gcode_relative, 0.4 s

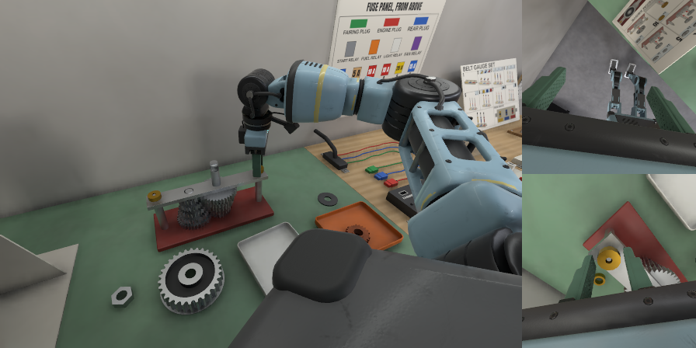R 478 -501 133, 1 -1 -100, -51 86 -1, 39. L 425 260 400, 0 0 -100, 0 -100 0, 110. Base. Head -54 36. Camera 152 -71 499, 48 -65 -58, -81 -59 0

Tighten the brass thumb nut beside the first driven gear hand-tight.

T1 G91 G1 X0.0 Y0.0 Z0.0 A0.1 B0.6 C47.7 S38.8
